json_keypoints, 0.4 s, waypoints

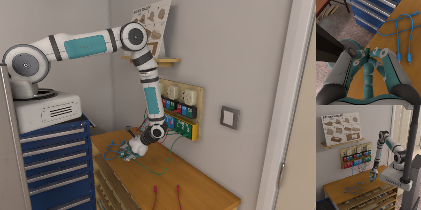R 419 -74 79, -14 69 -71, 69 -44 -57, 15, tips 0 -18 147, 17 -5 147, 4 8 143, 12 -17 93, -10 -2 144. Camera -250 -697 593, 81 53 -26, 55 -84 2
{"arm": {"points": [436.2, -156.7, 163.8, 406.6, -65.9, 89.0, 431.1, -81.5, 68.7], "thumb": [0.0, -17.9, 146.7], "index": [17.5, -5.4, 146.7], "middle": [3.7, 7.5, 143.4], "ring": [12.4, -16.7, 93.4], "little": [-10.2, -2.4, 143.8]}}

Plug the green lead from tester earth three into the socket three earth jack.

{"arm": {"points": [411.1, -187.9, 208.3, 426.0, -93.8, 133.5, 440.0, -116.8, 114.6], "thumb": [0.0, -18.0, 146.7], "index": [17.4, -5.3, 146.7], "middle": [-2.5, 2.6, 138.5], "ring": [12.5, -16.8, 93.4], "little": [-4.1, 1.6, 139.7]}}
